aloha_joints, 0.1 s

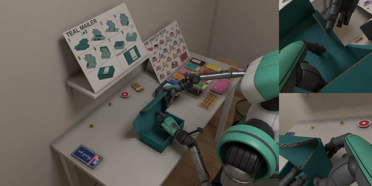R joints 58 54 -65 101 92 -26 40, 544 -66 132, -9 82 -57, 99 11 -1, 50, tips 15 13 124, 23 78 125, 6 78 125, -10 40 67, -21 39 60. L joints 2 15 -38 112 -50 -30 59, 496 -4 54, 71 -19 -68, -66 18 -73, 96, tips 15 7 123, 24 -106 124, 6 -109 125, -10 -40 66, -21 -39 59. Torso joints 255. Base. Camera -13 855 1112, 47 -60 -64, -80 -60 -1
[0.043, 0.265, -0.665, 1.958, -0.880, -0.527, 1.029, 1.00, 0.015, 0.007, 0.123, 0.024, -0.106, 0.124, 0.006, -0.109, 0.125, -0.010, -0.040, 0.066, -0.021, -0.039, 0.059, 1.004, 0.951, -1.134, 1.756, 1.604, -0.457, 0.702, 0.52, 0.015, 0.013, 0.124, 0.023, 0.078, 0.125, 0.006, 0.078, 0.125, -0.010, 0.040, 0.067, -0.021, 0.039, 0.060, 0.255, 0.000, 0.000, 0.000]

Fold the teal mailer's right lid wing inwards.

[0.027, 0.239, -0.645, 1.919, -0.955, -0.482, 1.080, 1.00, 0.018, 0.017, 0.119, 0.024, -0.105, 0.124, 0.006, -0.107, 0.125, -0.010, -0.040, 0.066, -0.021, -0.040, 0.059, 1.003, 0.938, -1.145, 1.754, 1.573, -0.447, 0.729, 0.42, 0.015, 0.019, 0.124, 0.023, 0.073, 0.125, 0.006, 0.074, 0.125, -0.010, 0.040, 0.067, -0.021, 0.039, 0.060, 0.254, 0.000, 0.000, 0.000]
